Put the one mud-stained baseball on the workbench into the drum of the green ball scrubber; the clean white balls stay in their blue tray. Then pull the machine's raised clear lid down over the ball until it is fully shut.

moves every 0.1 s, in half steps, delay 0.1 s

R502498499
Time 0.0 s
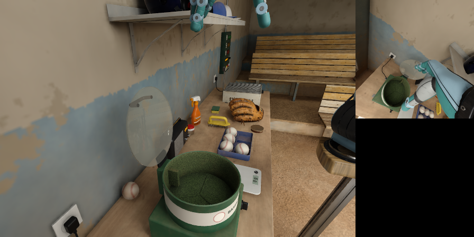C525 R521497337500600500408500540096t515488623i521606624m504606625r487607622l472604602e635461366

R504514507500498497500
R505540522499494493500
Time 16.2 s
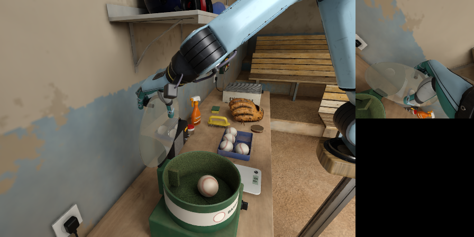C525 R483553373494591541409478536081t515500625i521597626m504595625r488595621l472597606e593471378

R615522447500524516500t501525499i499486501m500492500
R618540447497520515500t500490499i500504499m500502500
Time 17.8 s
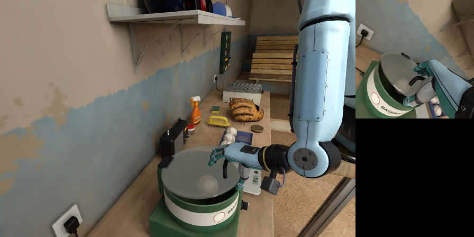C525 R531597351475592530434461564081t515498624i521594625m504594625r488594621l472595607e582477363

R517556489
R510554494
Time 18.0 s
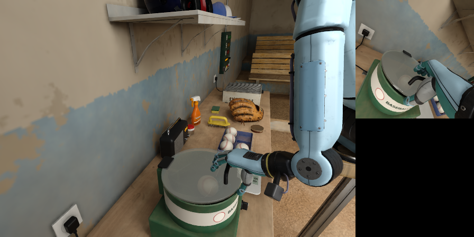C525 R532602350473592528435461565080t515500625i521594625m504594625r488594621l472595607e577480361

R509548495
R506536498t500499500
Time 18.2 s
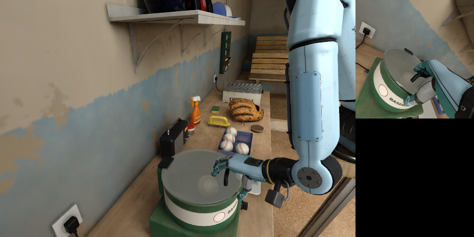C525 R533606349473592528435461565079t515500625i521594625m504594625r488594621l472598606e573483360

hold
hold
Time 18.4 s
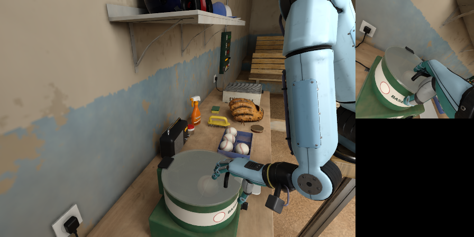C525 R533608349473592529435460565080t515500625i521594625m504594625r488594621l473601604e570486359

R502510499l499494503
Rl499491504
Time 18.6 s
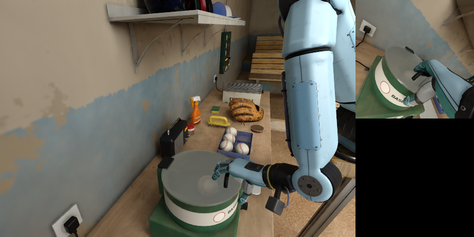C525 R533608349473592529435460565080t515499625i521594625m504594625r488594621l473602604e569486358

Rl499489505
R500494500494500500500t500496500i500504500m500504500r500505500l499492504
R501470502t500493500i500509500m500509501r500508500l499495502
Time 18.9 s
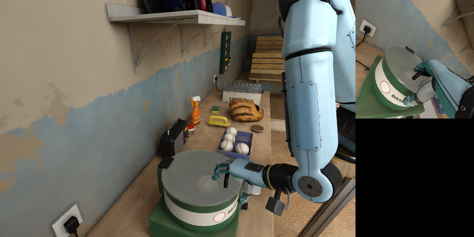C525 R533608349473592529435460565081t515499625i521594625m504595625r488594621l473601604e569486358

R501436502t500493499i500506500m500508500r500507500l499496502
R501402502i500503500m500504500
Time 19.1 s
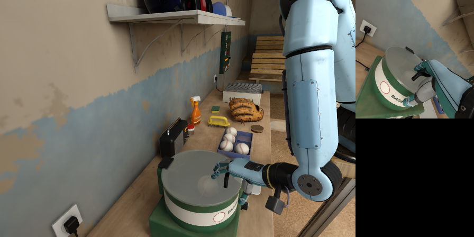C525 R533607349473592529435461565090t515495625i521600625m504599625r488599622l472599605e570485359

R503376500t500499500l499504498
R501364502m500499500l500506497
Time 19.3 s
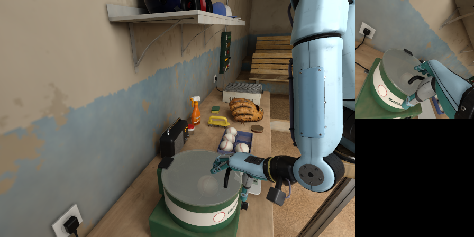C525 R533601349473592528435462565095t515492624i521600626m504603625r488602622l472596607e578480360

R502370499
R502386499
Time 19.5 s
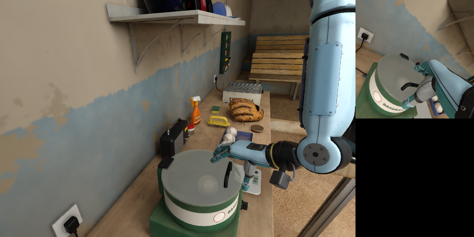C525 R533591349473592527435462566096t515491624i521602625m504603625r488602622l472597606e590472362

R502416499
R503450500
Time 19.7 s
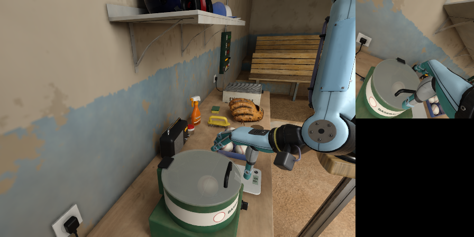C525 R533581349473592527435462566096t515491624i521602625m504602625r488602622l472600605e602467363

hold
hold
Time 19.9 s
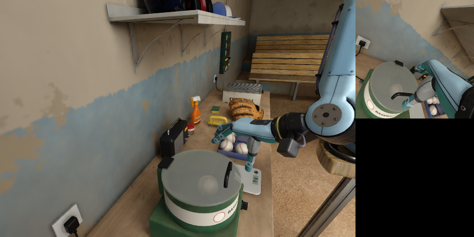C525 R533575349473592527435462566096t515491624i521602625m504602625r488602622l472600605e609465364

hold
hold
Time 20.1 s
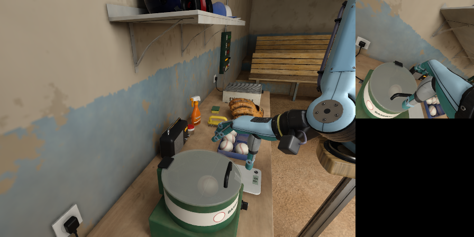C525 R533575349473592527435462566096t515491624i521602625m504602625r488602622l472600605e610465364

hold
hold
R500500500
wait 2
R501500502
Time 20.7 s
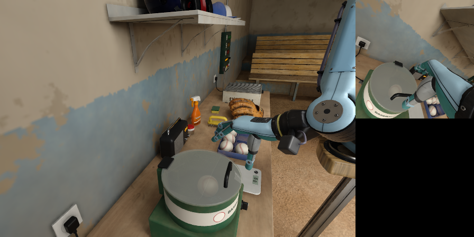C525 R533575349473592527435462566096t515491624i521602625m504602625r488602622l472600605e609465364

hold
hold
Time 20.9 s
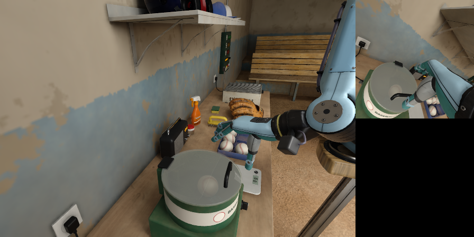C525 R533575349473592527435462566096t515491624i521602625m504602625r488602622l472600605e609465364

hold
hold
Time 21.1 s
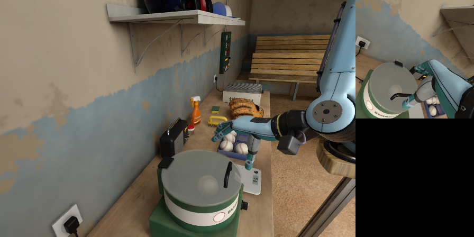C525 R533575349473592527435462566096t515491624i521602625m504602625r488602622l472600605e609465364

hold
hold
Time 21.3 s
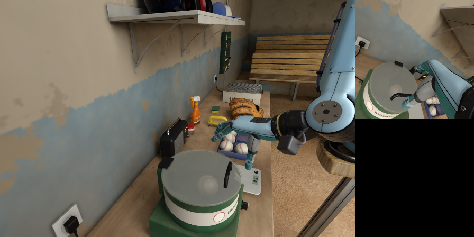C525 R533575349473592527435462566096t515491624i521602625m504602625r488602622l472600605e609465364

hold
hold
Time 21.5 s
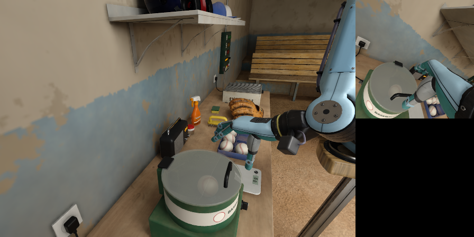C525 R533575349473592527435462566096t515491624i521602625m504602625r488602622l472600605e609465364

done
